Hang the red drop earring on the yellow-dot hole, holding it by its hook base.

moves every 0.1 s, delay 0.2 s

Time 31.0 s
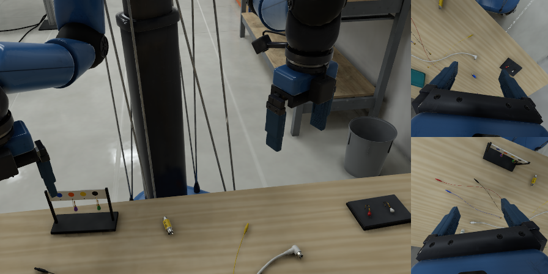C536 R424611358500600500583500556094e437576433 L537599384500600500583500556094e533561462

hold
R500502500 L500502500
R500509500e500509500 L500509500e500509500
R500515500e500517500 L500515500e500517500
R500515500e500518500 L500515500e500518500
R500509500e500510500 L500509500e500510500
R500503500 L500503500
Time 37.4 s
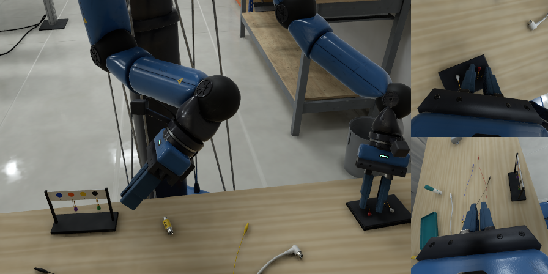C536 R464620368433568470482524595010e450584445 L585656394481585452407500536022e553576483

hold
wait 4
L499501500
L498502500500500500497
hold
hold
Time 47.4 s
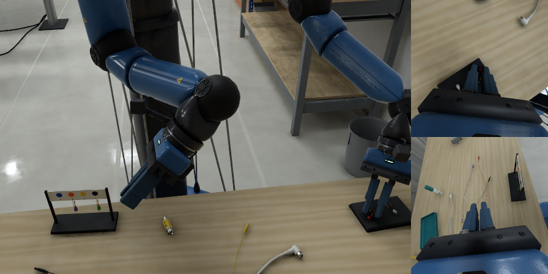C536 R464620368433568470482524595010e450584445 L585655391471584454416500554014e560570476

hold
hold
hold
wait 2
L499500500500504499506
L498500501499507497500
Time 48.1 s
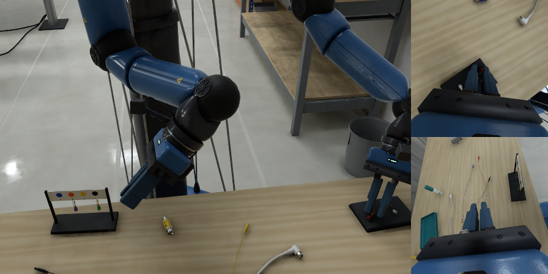C536 R464620368433568470482524595010e450584445 L586655391470584455417500555014e561570475

L497500501498508497500
L496500502499508497500
L497499501499508497500
L497501502498507497500
L499502501499504498500
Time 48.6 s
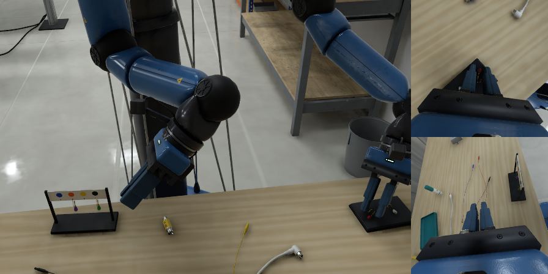C536 R464620368433568470482524595010e450584445 L584655391469585457425505566020e561569474

L499503500
L500502499
L500502501
L500501501
hold
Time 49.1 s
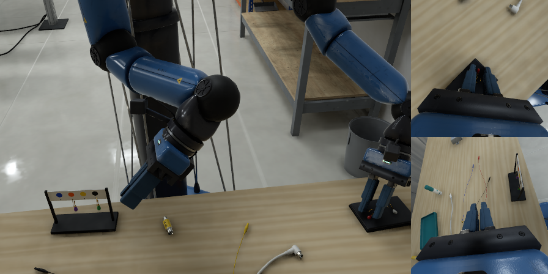C536 R464620368433568470482524595010e450584445 L584656392468585458429508570020e561569473

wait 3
L500500500500500500497
hold
hold
L500500500500500500497
hold
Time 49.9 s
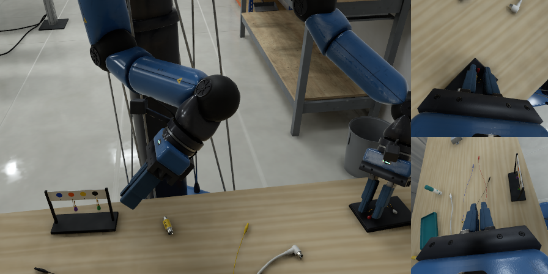C536 R464620368433568470482524595010e450584445 L584656392468585458428507569017e561569473

L500500500500500500497
hold
L500500500500500500497
hold
hold
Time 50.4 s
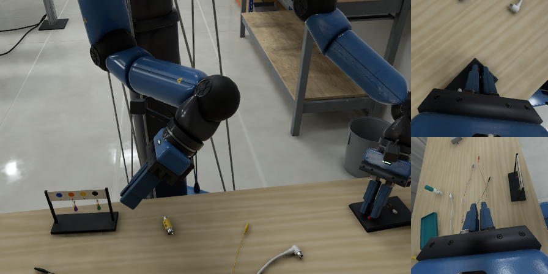C536 R464620368433568470482524595010e450584445 L584657392468585458428507569011e561568473

L500500500501500501500
L501500500503500503500
L502500499504500504500
L502500499503500504500
hold
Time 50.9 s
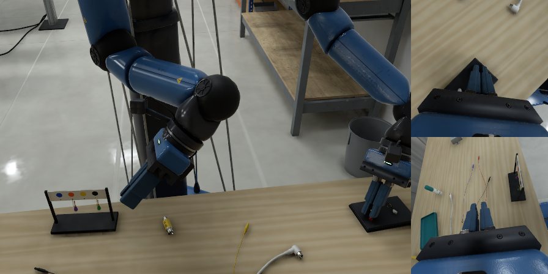C536 R464620368433568470482524595010e450584445 L584657392466585460428504570006e563566471

hold
hold
hold
hold
hold
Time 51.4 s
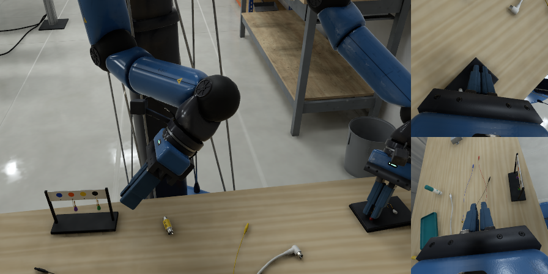C536 R464620368433568470482524595010e450584445 L585657392463585462428500570006e566562467

hold
hold
L501499499501500500500
hold
L501500499
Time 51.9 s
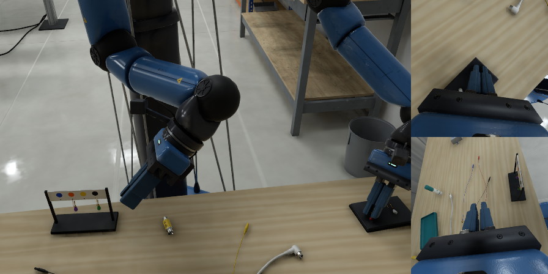C536 R464620368433568470482524595010e450584445 L585657392463585462428500570006e566562467

hold
hold
hold
L499499500500500500497
hold
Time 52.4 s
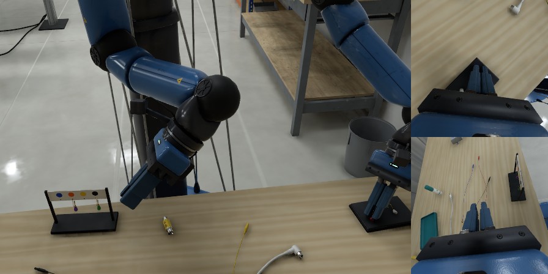C536 R464620368433568470482524595010e450584445 L585657391463585463428499570006e568560465

L500500500
hold
hold
hold
hold
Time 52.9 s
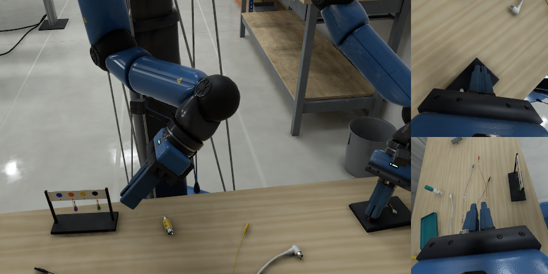C536 R464620368433568470482524595010e450584445 L585657391463585463428499570002e568560465

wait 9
R503499501500498502500 L500491500
R507497502500496504500 L500480500
R510495504499493506500 L497470499
R513494506498490507500 L493462495501500500500
R515493507498489508500 L482464489503500499500
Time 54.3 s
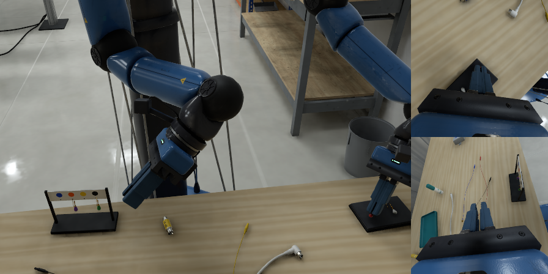C536 R465619368432566468479524595010e450584445 L585652391463585463428499570002e564565469

R517493506498488509500 L470469482505499498500
R517493506497488510500 L463473479506498497500
R517492507497488510500 L462475480506497497500
R518491509496488509500 L461476482505497497500
R519490510496488509500 L461476484504497497500
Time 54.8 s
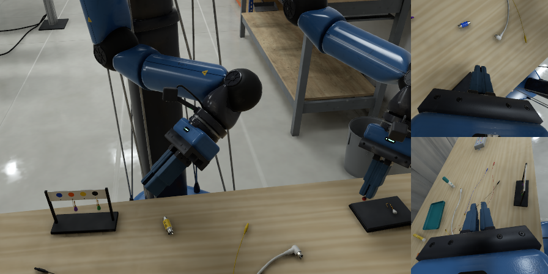C536 R474615371431553451455522587010e450584448 L573634384467589468427497568002e554570472

R519489510496488510500 L461475487503496496500
R520489511496488510500 L460474489503495496500
R520490512495488509500 L459474490502494497500
R519490512495488508500 L459474492501493497500
R519489513495488509500 L459474495500493497500
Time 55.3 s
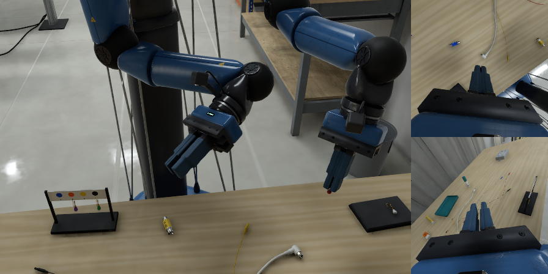C536 R484611376435538434435518574010e450584451 L554622376475593473422498563002e544571468

R520488514494489509500 L459473497500493497500
R520488516494489508500 L459473499499492498500
R520488517494489508500 L460473501498492499500
R517490516494490508500 L463475504498492499500
R514491513495491506500 L468478505498493499500
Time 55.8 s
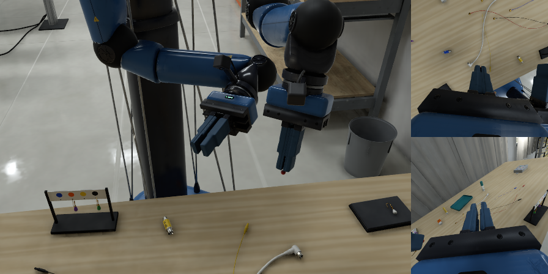C536 R496604384449519416416511553010e449584453 L529606373486594470413503550002e533572468

R511493510496493504500 L476483504499495500500
R508495507497495503500 L485489503499496500500
R504498504 L493495501
L498499500
hold
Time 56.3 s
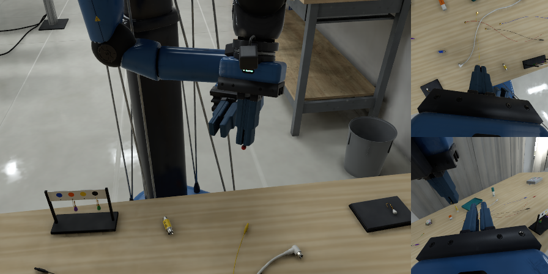C536 R503599391461506408408506539010e448585454 L513595376491593466408506539002e526572469

hold
R500499500
hold
hold
hold
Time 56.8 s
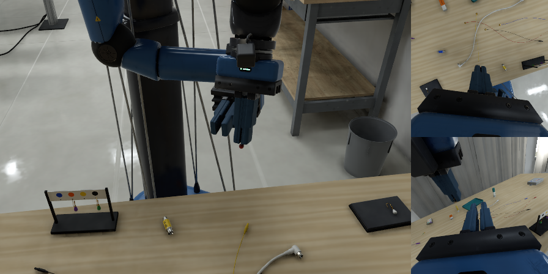C536 R504599391462506408408505539010e448585454 L513595376491593466408505539002e526572469

R504500498497500501500
R508501495493500503500
R512501492490501504500
R516501490488501505500
R518501490487501505500
